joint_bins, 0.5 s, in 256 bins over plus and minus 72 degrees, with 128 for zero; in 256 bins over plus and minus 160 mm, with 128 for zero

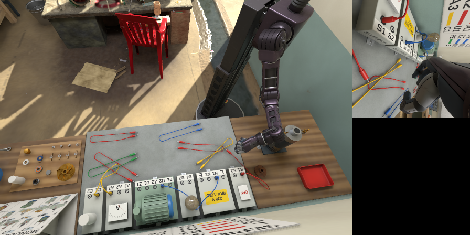R joints 28 -3 55 94 -73 -81 5, 283 -488 140, -67 -9 -74, 13 -99 0, 20, tips 13 16 90, 14 62 92, 5 37 62, -8 34 56, -18 33 51. Torso joints 788. Base. Camera 251 -949 1026, -31 34 -89, 69 72 3

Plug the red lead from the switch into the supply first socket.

127 132 134 99 123 136 157 66 128 128 128 128 128 128 128 128 128 128 128 128 128 128 128 128 128 128 128
